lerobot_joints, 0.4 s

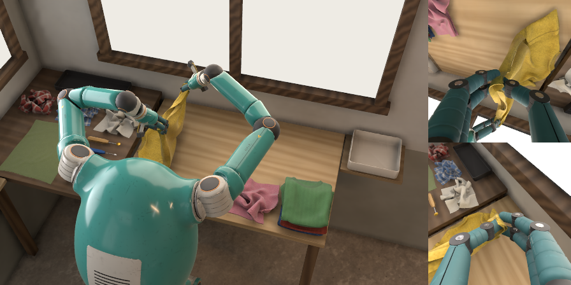R joints 102 43 -61 83 87 -56 90, 629 60 1030, 35 61 -71, 87 -49 1, 0, tips 0 -4 142, 12 7 145, -12 5 145. L joints 90 56 -36 141 83 -99 9, 376 73 1029, 37 -29 -88, 6 96 -29, 0, tips 0 3 141, 12 -7 144, -12 -8 145. Torso joints 431. Base. Camera -779 -534 2407, 63 22 -75, 30 -95 -2
{"right_j1.pos": 102.2, "right_j2.pos": 43.1, "right_j3.pos": -60.7, "right_j4.pos": 82.5, "right_j5.pos": 87.3, "right_j6.pos": -56.2, "right_j7.pos": 90.4, "right_grip.pos": 0, "right_thumb_x.pos": 0.0, "right_thumb_y.pos": -3.6, "right_thumb_z.pos": 141.5, "right_index_x.pos": 11.5, "right_index_y.pos": 7.1, "right_index_z.pos": 144.9, "right_middle_x.pos": -11.5, "right_middle_y.pos": 4.6, "right_middle_z.pos": 144.6, "left_j1.pos": 89.8, "left_j2.pos": 56.3, "left_j3.pos": -36.2, "left_j4.pos": 141.4, "left_j5.pos": 82.8, "left_j6.pos": -99.2, "left_j7.pos": 9.4, "left_grip.pos": 0, "left_thumb_x.pos": 0.0, "left_thumb_y.pos": 3.4, "left_thumb_z.pos": 141.5, "left_index_x.pos": 11.5, "left_index_y.pos": -7.3, "left_index_z.pos": 144.3, "left_middle_x.pos": -11.5, "left_middle_y.pos": -7.8, "left_middle_z.pos": 144.9, "t1.pos": 430.7, "forward.pos": 0.0, "left.pos": 0.0, "turn_left.pos": 0.0}

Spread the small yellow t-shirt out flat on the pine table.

{"right_j1.pos": 96.3, "right_j2.pos": 47.5, "right_j3.pos": -60.2, "right_j4.pos": 81.6, "right_j5.pos": 93.4, "right_j6.pos": -58.7, "right_j7.pos": 84.5, "right_grip.pos": 0, "right_thumb_x.pos": 0.0, "right_thumb_y.pos": 10.1, "right_thumb_z.pos": 133.7, "right_index_x.pos": 11.5, "right_index_y.pos": -7.9, "right_index_z.pos": 137.9, "right_middle_x.pos": -11.5, "right_middle_y.pos": -7.4, "right_middle_z.pos": 138.4, "left_j1.pos": 104.3, "left_j2.pos": 42.7, "left_j3.pos": -61.4, "left_j4.pos": 131.9, "left_j5.pos": 77.1, "left_j6.pos": -98.9, "left_j7.pos": 19.4, "left_grip.pos": 0, "left_thumb_x.pos": 0.0, "left_thumb_y.pos": -9.8, "left_thumb_z.pos": 133.8, "left_index_x.pos": 11.5, "left_index_y.pos": 4.5, "left_index_z.pos": 138.9, "left_middle_x.pos": -11.5, "left_middle_y.pos": 5.9, "left_middle_z.pos": 138.5, "t1.pos": 430.0, "forward.pos": 0.0, "left.pos": 0.0, "turn_left.pos": 0.0}
